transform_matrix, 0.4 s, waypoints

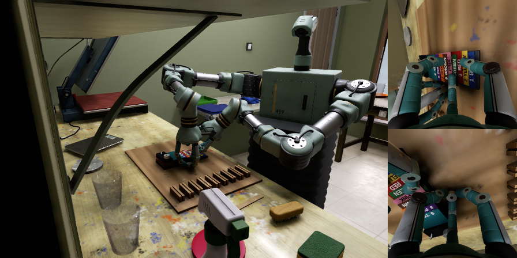R 474 -235 28, 0 0 -100, 97 25 0, 16, tips 0 -17 146, 14 7 146, -14 8 146. L 386 -286 46, 42 -58 -70, -89 -11 -45, 36, tips 0 25 146, 23 -13 146, -22 -13 147. Base. Camera 1116 298 445, -74 -59 -32, -62 78 -1
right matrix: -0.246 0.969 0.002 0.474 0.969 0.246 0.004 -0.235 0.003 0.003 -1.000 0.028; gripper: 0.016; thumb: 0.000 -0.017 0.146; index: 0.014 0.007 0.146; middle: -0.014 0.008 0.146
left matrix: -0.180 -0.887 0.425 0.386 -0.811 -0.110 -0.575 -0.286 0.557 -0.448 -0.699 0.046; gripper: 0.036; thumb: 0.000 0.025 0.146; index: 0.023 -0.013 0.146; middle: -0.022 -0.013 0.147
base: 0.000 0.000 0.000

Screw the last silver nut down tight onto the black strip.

right matrix: -0.182 0.983 0.001 0.479 0.983 0.182 0.005 -0.251 0.004 0.002 -1.000 0.069; gripper: 0.002; thumb: 0.000 -0.010 0.143; index: 0.006 0.004 0.142; middle: -0.005 0.002 0.142
left matrix: -0.177 -0.889 0.422 0.387 -0.817 -0.106 -0.567 -0.286 0.549 -0.445 -0.707 0.036; gripper: 0.049; thumb: 0.000 0.035 0.150; index: 0.023 -0.014 0.146; middle: -0.034 -0.011 0.149
